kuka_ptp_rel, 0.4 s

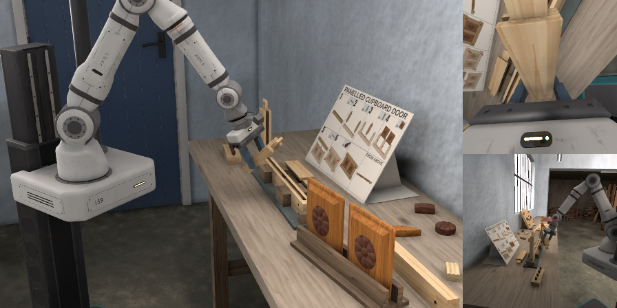R joints -42 24 122 13 12 36, 435 357 124, 24 29 -93, -6 -95 -31, 50. Torso joints 499. Base. Camera 1434 -1015 739, -59 74 -33, 79 62 -2

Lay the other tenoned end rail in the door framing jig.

PTP_REL {A1 2.69, A2 -1.38, A3 1.57, A4 -7.03, A5 -9.79, A6 -7.59}
GRIP(39.9)
